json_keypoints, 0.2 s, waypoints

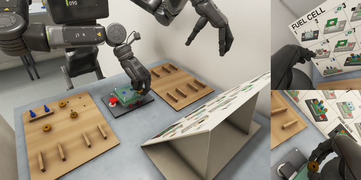R 517 36 60, -1 2 -100, 96 30 0, 16, tips 15 31 124, 25 61 126, 6 63 126, -10 41 58, -22 41 52. L 618 225 235, 0 -1 -100, -94 -33 0, 96, tips 15 12 123, 21 -106 124, 4 -106 125, -13 -107 122, -28 -105 102. Base. Camera 889 -249 446, -63 45 -64, 56 83 3
{"right": {"points": [518.1, 34.1, 179.8, 499.8, 30.8, 59.8, 534.5, 41.6, 59.7], "thumb": [14.6, 30.9, 124.0], "index": [24.6, 61.2, 125.8], "middle": [6.0, 63.3, 125.6], "ring": [-9.7, 41.1, 57.6], "little": [-21.6, 40.9, 52.5]}, "left": {"points": [618.6, 226.2, 354.6, 563.7, 206.1, 234.8, 673.0, 244.9, 234.4], "thumb": [15.1, 12.0, 123.1], "index": [21.4, -106.0, 124.1], "middle": [3.9, -106.1, 124.9], "ring": [-13.1, -107.1, 121.6], "little": [-28.0, -104.5, 102.1]}, "base": [0.0, 0.0, 0.000]}

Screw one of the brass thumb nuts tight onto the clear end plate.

{"right": {"points": [517.7, 33.8, 179.7, 506.9, 37.2, 59.7, 528.0, 32.5, 59.7], "thumb": [17.3, 46.2, 119.0], "index": [22.2, 50.6, 122.2], "middle": [5.7, 53.4, 121.7], "ring": [-9.8, 41.7, 56.5], "little": [-21.5, 41.5, 51.4]}, "left": {"points": [618.7, 225.9, 354.5, 563.9, 205.9, 234.7, 673.2, 244.7, 234.3], "thumb": [15.2, 11.7, 123.2], "index": [21.3, -106.0, 124.3], "ring": [-13.0, -106.2, 121.5], "little": [-28.2, -104.9, 102.1]}, "base": [0.0, -0.1, 0.000]}
